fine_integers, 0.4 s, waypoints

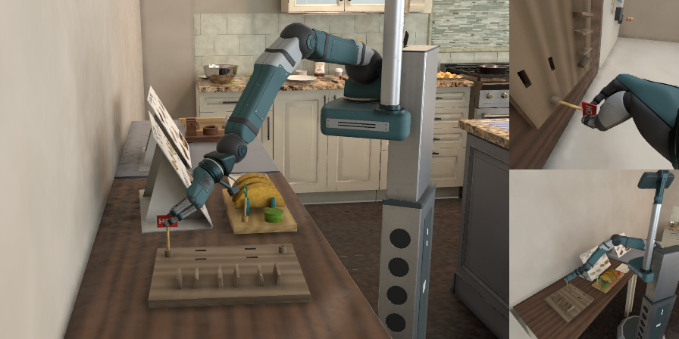R 324 730 110, 69 37 -62, -47 88 0, 10, tips 15 29 125, 15 65 126, 7 43 74. Base. Camera -438 1972 597, 39 -89 -25, -92 -40 -1
32445,72962,10979,-5444,21863,2642,1023,1542,2880,12468,1512,6472,12574,654,4334,7375,0,0,0

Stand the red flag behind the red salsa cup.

32359,72953,11013,-5434,21851,2652,222,1542,3480,12468,1612,5872,12574,649,4341,7394,-6,0,-4
